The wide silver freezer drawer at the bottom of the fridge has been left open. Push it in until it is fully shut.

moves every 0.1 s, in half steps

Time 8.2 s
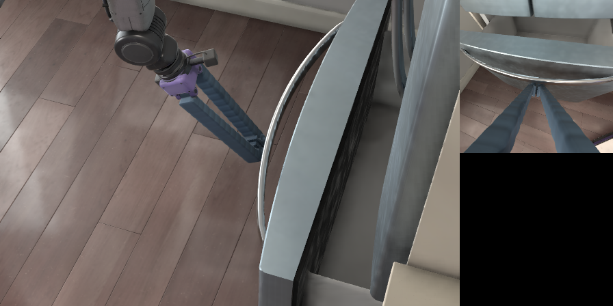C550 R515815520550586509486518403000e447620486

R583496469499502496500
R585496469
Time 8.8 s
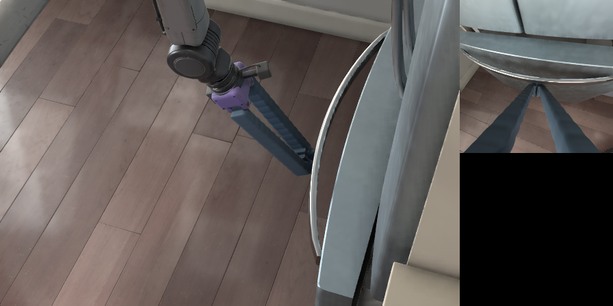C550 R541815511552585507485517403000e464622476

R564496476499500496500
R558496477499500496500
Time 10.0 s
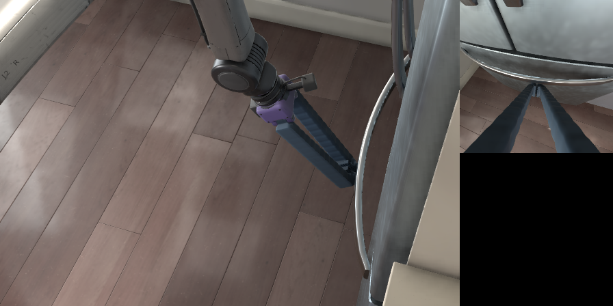C550 R561816503554584506487516402000e476626467

hold
hold
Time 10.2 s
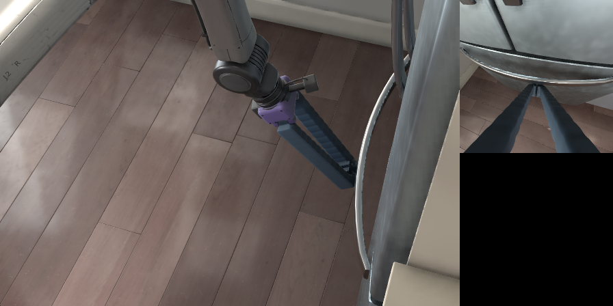C550 R562816503553584506487516402000e477627467

hold
hold
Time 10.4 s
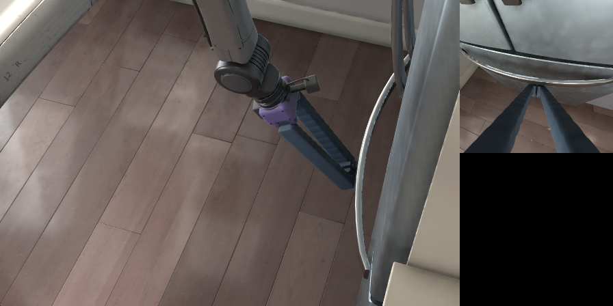C550 R562817503553584506487516402000e477627467

R499486502501504498519
R482482509501502498540
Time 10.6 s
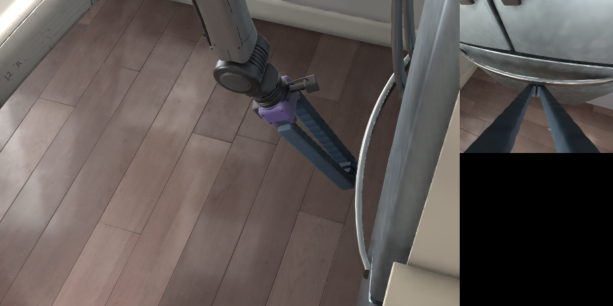C550 R562817503554584505486516402000e477627468

R459476516502500500540
R437472522502500500540
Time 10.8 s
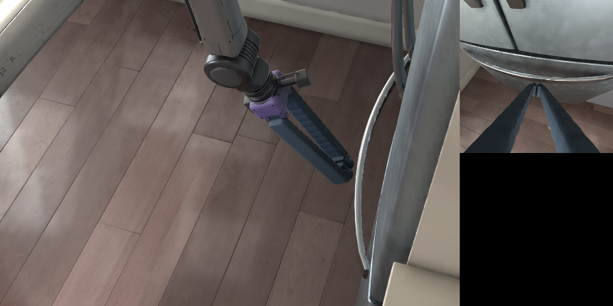C550 R557813505554584507486517402000e474625469

R428472524500502500540
R424460527500502500540
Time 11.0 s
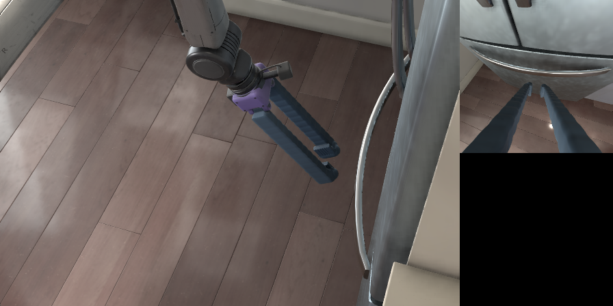C550 R549810508555584506486517402044e469622472

R430452524498500500540
R443454518498500500540
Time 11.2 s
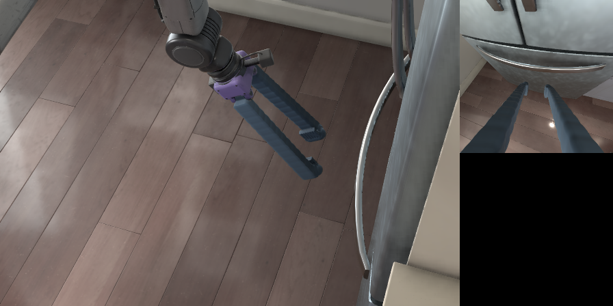C550 R543806510555583506486517402062e462617474

R458464512499500502540
R471470507500500502540
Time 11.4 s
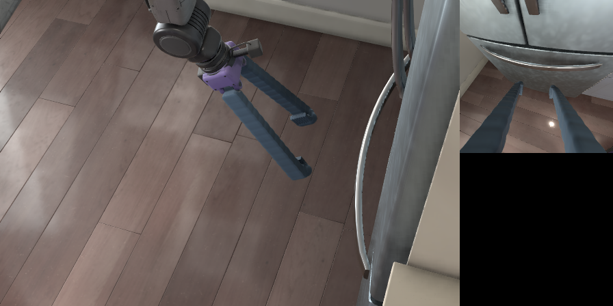C550 R537802512555583506486516402115e458613475

R486484503500500502540
R496494501500500502540
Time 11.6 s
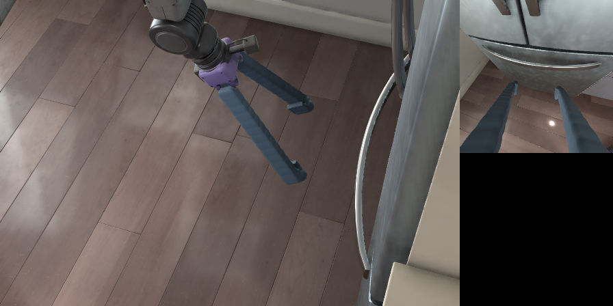C550 R536800512555584506486517402142e456611474

R500498500500500502540
R501498498500500500532
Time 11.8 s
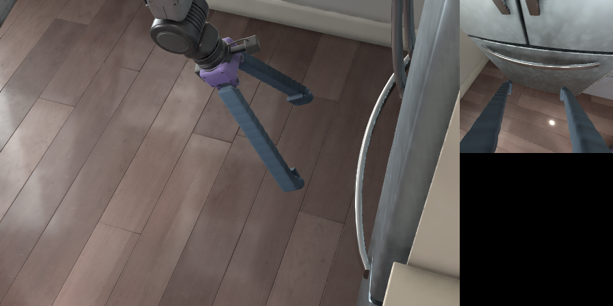C550 R536801512554584506486517402188e457611474

hold
hold
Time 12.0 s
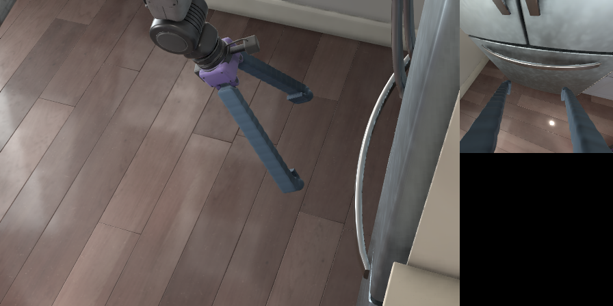C550 R536801512554584506486517402190e456611474

hold
hold
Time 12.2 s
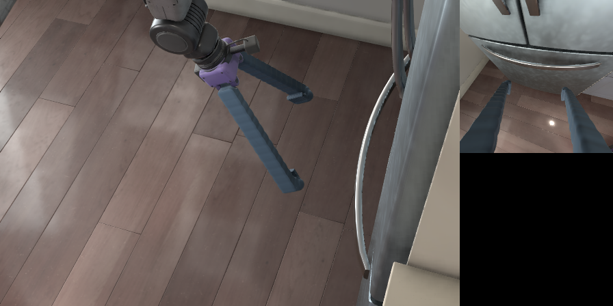C550 R536801512554584506486517402190e456611474

hold
hold
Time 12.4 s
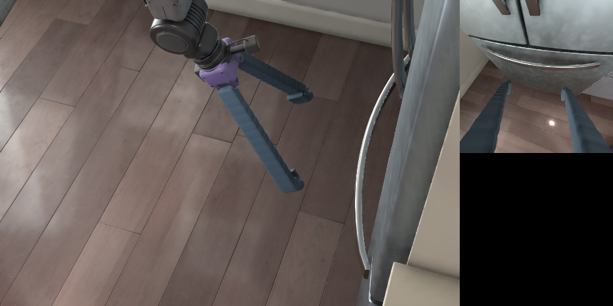C550 R536801512554584506486517402190e457611474

hold
hold
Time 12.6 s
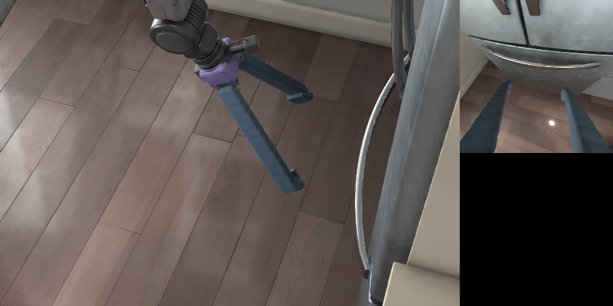C550 R536801512554584506486517402190e457611474

hold
hold
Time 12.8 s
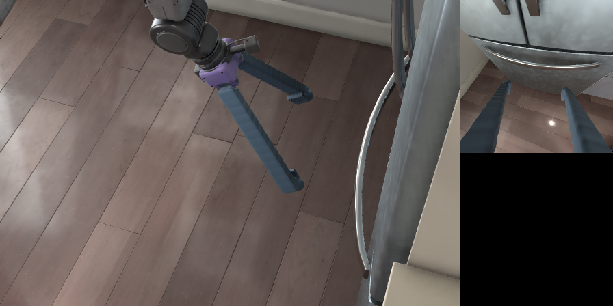C550 R536801512554584506486517402190e457611474

hold
hold
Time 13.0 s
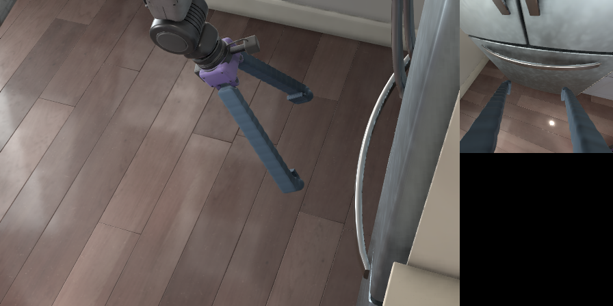C550 R536801512554584506486517402190e457611474

hold
hold
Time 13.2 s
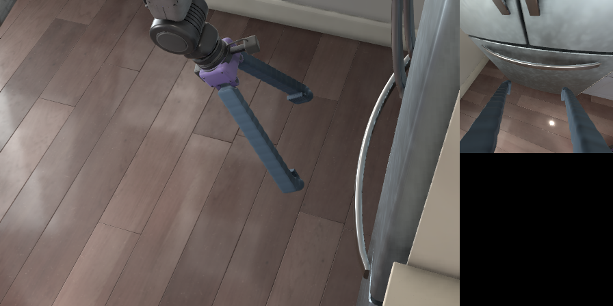C550 R536801512554584506486517402190e457611474

hold
hold
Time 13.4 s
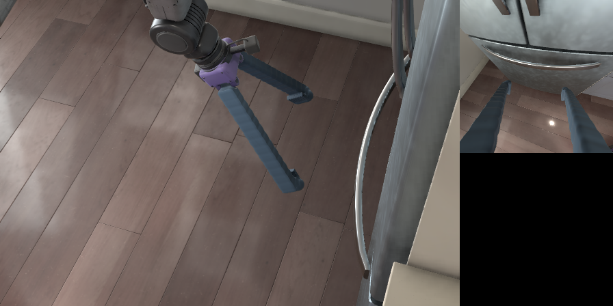C550 R536801512554584506486517402190e457611474

done
